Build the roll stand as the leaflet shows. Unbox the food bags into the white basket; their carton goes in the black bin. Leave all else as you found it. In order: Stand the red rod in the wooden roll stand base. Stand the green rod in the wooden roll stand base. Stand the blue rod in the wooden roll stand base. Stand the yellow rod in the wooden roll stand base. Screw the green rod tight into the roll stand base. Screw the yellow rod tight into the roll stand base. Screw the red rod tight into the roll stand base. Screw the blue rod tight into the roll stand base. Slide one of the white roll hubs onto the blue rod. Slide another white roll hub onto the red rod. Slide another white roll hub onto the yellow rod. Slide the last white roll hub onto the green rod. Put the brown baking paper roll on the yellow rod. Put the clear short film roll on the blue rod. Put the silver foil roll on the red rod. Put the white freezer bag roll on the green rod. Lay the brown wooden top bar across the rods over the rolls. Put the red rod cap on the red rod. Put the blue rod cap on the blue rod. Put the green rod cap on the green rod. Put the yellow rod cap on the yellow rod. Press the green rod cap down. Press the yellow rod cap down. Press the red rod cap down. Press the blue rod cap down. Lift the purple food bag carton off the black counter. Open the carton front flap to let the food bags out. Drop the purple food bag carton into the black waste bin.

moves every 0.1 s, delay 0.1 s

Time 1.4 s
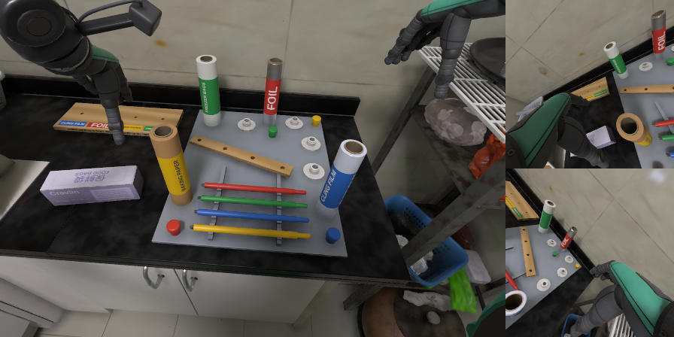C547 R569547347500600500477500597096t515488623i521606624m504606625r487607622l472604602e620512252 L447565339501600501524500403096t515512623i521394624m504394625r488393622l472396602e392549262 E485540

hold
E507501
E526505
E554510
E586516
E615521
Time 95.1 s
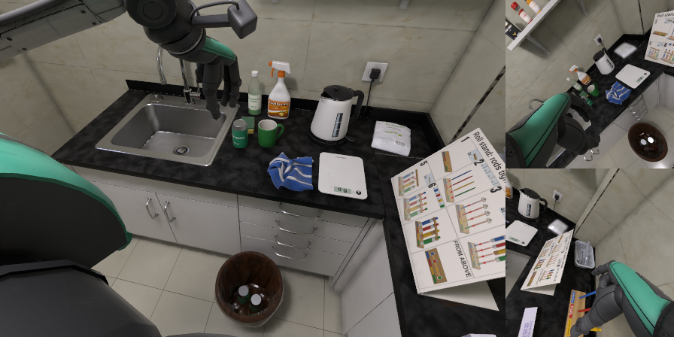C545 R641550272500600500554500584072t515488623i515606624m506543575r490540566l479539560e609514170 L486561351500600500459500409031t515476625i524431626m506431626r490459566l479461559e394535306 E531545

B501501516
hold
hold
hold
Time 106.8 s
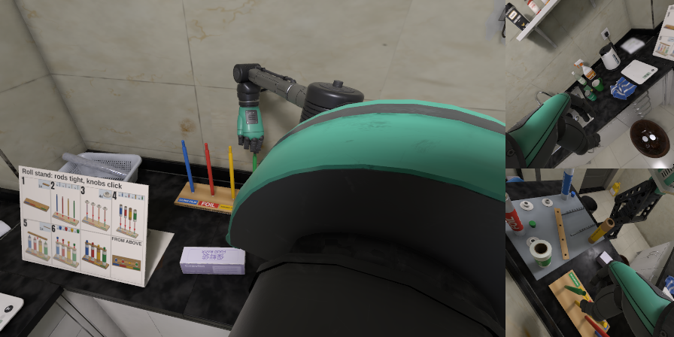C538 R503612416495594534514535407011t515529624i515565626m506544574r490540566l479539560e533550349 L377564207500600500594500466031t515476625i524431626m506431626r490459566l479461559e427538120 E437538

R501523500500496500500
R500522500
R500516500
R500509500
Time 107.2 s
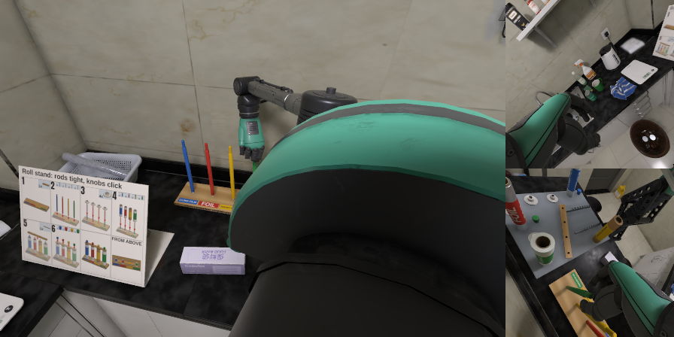C538 R503622416494594534518534408011t515529624i515565626m506544574r490540566l479539560e531553349 L377564207500600500594500466031t515476625i524431626m506431626r490459566l479461559e427538120 E437538

hold
hold
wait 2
R500496500
R500494501
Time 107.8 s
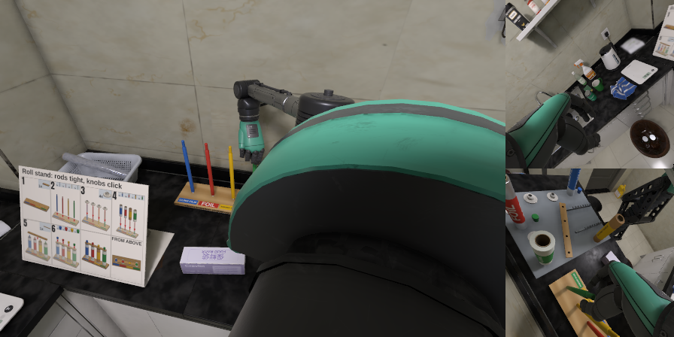C538 R503622416494594534518535408011t515529624i515565626m506544574r490540566l479539560e531553349 L377564207500600500594500466031t515476625i524431626m506431626r490459566l479461559e427538120 E437538

R500495500
R500498500
hold
hold
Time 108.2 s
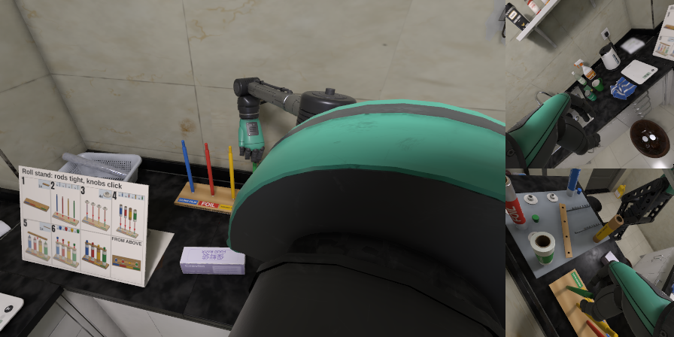C538 R503620416494594534517535408011t515529624i515565626m506544574r490540566l479539560e531553349 L377564207500600500594500466031t515476625i524431626m506431626r490459566l479461559e427538120 E437538

Rt500503500i500496500
Rt500505500i501494500
R500499499500501500500t500505500i501494500
R500499499500502500500t500505500i500499500
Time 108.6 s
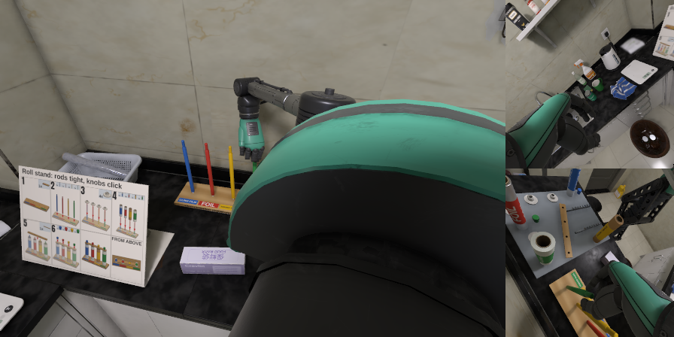C538 R503620416494594534517535408004t515533624i516561626m506544574r490540566l479539560e531553349 L377564207500600500594500466031t515476625i524431626m506431626r490459566l479461559e427538120 E437538

R500500500500504500500t500504500
R500500501500508500500t500501499i500495498
R499500500500518500500t501505498i502490497m500499498r500500498l500500499
R498500500500530500500t501509497i502486496m500500497r500500497l501500497
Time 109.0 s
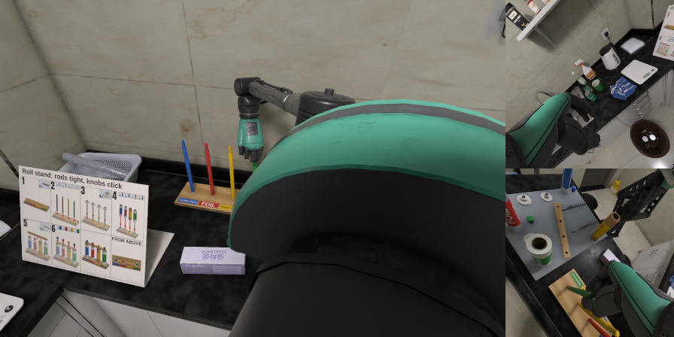C538 R503620416499594535505535406003t515534624i516560626m506544574r490540566l478539560e531553349 L377564207500600500594500466031t515476625i524431626m506431626r490459566l479461559e427538120 E437538

R497500501500544500500t501511497m500500497r500500497
R497500501500554500500t502511497m500500497r500500497l501501497
R497500502501559501500m500500497r500500497
R498500503501561501500m500500497r500500497l500500498
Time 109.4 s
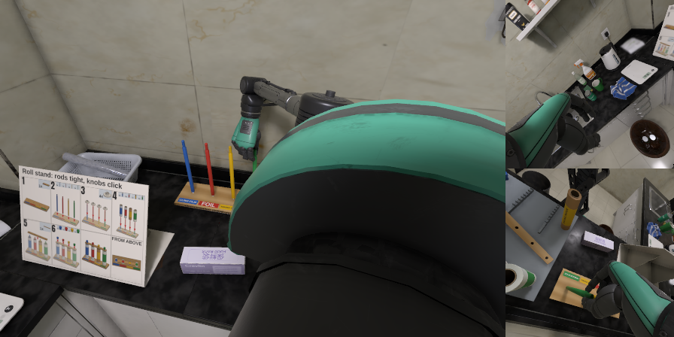C538 R503620416522594527443535426002t514534624i516558626m506544570r490540562l479540556e533553348 L377564207500600500594500466031t515476625i524431626m506431626r490459566l479461559e427538120 E437538

R498500503500561501500m500500497r500500497l500500498
R499500503500561500500e525485497
R500500503500561500500t503511497m500500497r500501497l500501498
R501500503501561500500
